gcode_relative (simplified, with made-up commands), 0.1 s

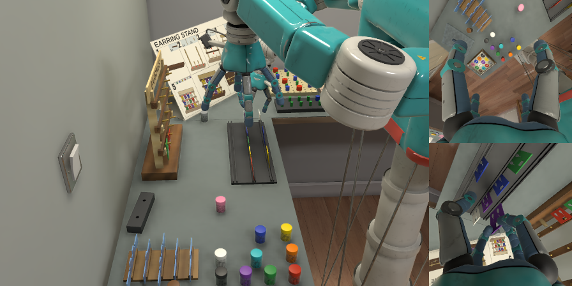R 366 -409 144, 28 -3 -96, 95 -15 28, 56, tips 0 -58 123, 1 0 118, 0 11 124, -30 0 123. L 457 120 428, 0 0 -100, 1 -100 0, 126, tips 0 73 123, 73 0 123, 0 -73 123, -73 0 123. Base. Camera 559 861 812, -5 -84 -54, -100 8 -3

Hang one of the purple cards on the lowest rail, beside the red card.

T1 G91 G1 X21.5 Y4.8 Z-3.7 A-0.3 B-3.3 C0.0 S40.5
